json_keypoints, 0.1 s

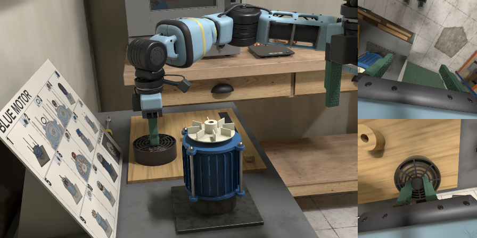R 638 -314 60, 0 0 -100, 20 98 0, 27. L 430 144 251, 0 0 -100, 0 100 0, 110. Base. Camera 837 624 479, -25 -90 -36, -95 29 -6
{"right": {"points": [638.1, -313.3, 180.3, 633.3, -336.7, 60.4, 642.7, -290.8, 60.2]}, "left": {"points": [430.5, 143.9, 370.9, 430.5, 208.9, 250.9, 430.5, 78.9, 250.9]}, "base": [0.0, 0.0, 0.000]}

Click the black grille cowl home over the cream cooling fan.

{"right": {"points": [637.9, -312.6, 199.3, 633.7, -333.1, 79.4, 641.9, -293.1, 79.2]}, "left": {"points": [430.2, 144.1, 371.1, 430.2, 209.1, 251.1, 430.2, 79.1, 251.1]}}
